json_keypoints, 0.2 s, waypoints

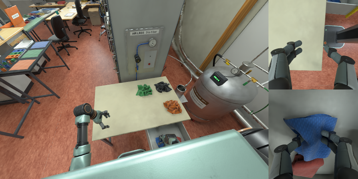R 205 -317 625, 3 1 -100, 99 14 3, 44, tips 0 -32 145, 12 30 146, -12 29 146. L 402 134 944, -3 -38 -92, -100 0 3, 62, tips 0 40 146, 12 -39 147, -12 -39 147. Base. Head -12 52. Camera 125 -16 1649, 60 -13 -79, -21 -98 0
{"right": {"points": [201.3, -318.4, 745.1, 173.4, -321.8, 624.1, 237.0, -313.1, 626.2], "thumb": [0.0, -32.2, 145.3], "index": [11.5, 29.5, 146.0], "middle": [-11.5, 28.8, 145.9]}, "left": {"points": [405.9, 179.7, 1055.3, 361.5, 134.0, 945.7, 443.2, 134.2, 943.0], "thumb": [0.0, 39.9, 145.5], "index": [11.5, -38.7, 146.6], "middle": [-11.5, -39.2, 146.6]}, "base": [0.0, 0.0, 0.000], "head": [-0.209, 0.909]}

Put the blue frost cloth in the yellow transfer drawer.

{"right": {"points": [201.7, -318.6, 744.9, 173.3, -322.0, 624.0, 236.9, -313.3, 625.9], "thumb": [0.0, -33.1, 145.5], "index": [11.5, 29.2, 145.8], "middle": [-11.5, 29.7, 146.4]}, "left": {"points": [404.8, 179.8, 1055.2, 361.0, 133.8, 945.4, 443.1, 134.3, 943.2], "thumb": [0.0, 39.7, 145.5], "index": [11.5, -39.0, 146.6], "middle": [-11.5, -38.8, 146.8]}, "base": [0.1, 0.2, 0.001], "head": [-0.206, 0.909]}
